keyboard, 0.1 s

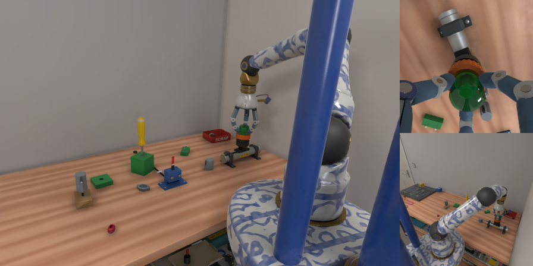R 193 365 1088, 0 100 1, -26 1 -96, 35, tips 0 -24 145, 22 13 146, -23 13 146. Base. Camera 506, 1 34 94, 100 -4 0

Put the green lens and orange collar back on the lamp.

> q1 x15 thumb 0 -9 4 index 13 7 7 middle -13 6 6
